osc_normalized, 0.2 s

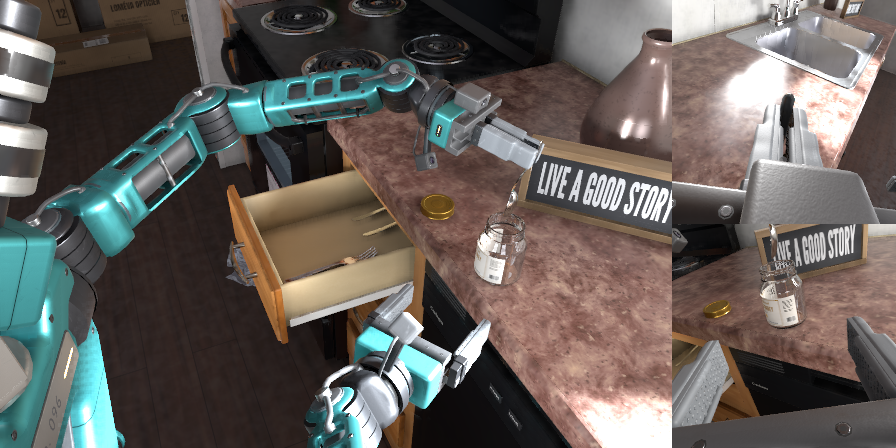R 511 112 1002, 69 71 -12, 72 -70 0, 94. L 653 248 1135, 65 -74 -16, -75 -66 0, 8. Camera 335 -357 1551, 8 77 -63, 99 -13 -3

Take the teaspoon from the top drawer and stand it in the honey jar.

[0.000, 0.000, 0.000, 0.000, 0.000, 0.000, -1.00, -0.005, 0.003, -0.169, 0.005, 0.006, 0.001, 1.00]
